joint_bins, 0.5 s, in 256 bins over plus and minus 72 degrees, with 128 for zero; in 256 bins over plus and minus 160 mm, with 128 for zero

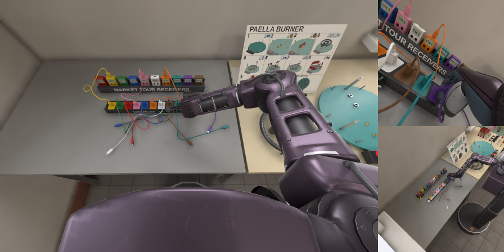R joints 73 15 -118 88 19 -64 114, 534 12 837, 15 5 -99, 99 -7 15, 0, tips 13 35 88, 15 51 94, 6 38 52, -8 36 47, -18 35 43. Torso joints 733. Base. Head 0 63. Camera 114 -2 1434, 45 0 -89, 0 -100 0

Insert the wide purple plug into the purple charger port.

127 128 128 127 127 129 128 0 129 131 123 130 126 121 128 128 128 128 128 128 128 128 128 128 128 128 128 128 128
